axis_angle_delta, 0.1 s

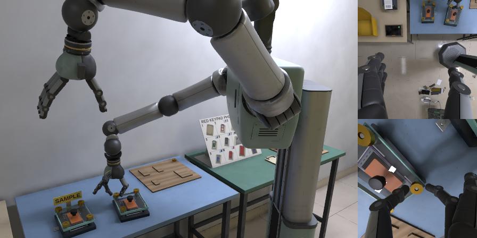R 604 -247 842, -1 -1 -100, 98 -21 -1, 32, tips 0 -26 144, 23 94 136, 0 24 146, -23 94 136. L 592 259 1387, 20 -17 -97, -87 -49 -9, 126, tips 0 76 145, 23 -74 147, 0 -74 147, -23 -74 147. Base. Camera 337 1012 1588, -2 -96 -29, -100 1 1

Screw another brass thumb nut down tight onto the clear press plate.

right position: -0.1 -0.2 0.1; rotation: 0.01 0.00 1.00 29.8; gripper: 3.3; thumb: 0.0 0.0 0.0; index: 0.0 0.8 -0.6; middle: 0.0 0.0 0.0; ring: 0.0 0.8 -0.6
left position: 0.0 0.0 0.0; rotation: 0.89 0.46 0.01 0.1
base: 0.0 0.0 0.0
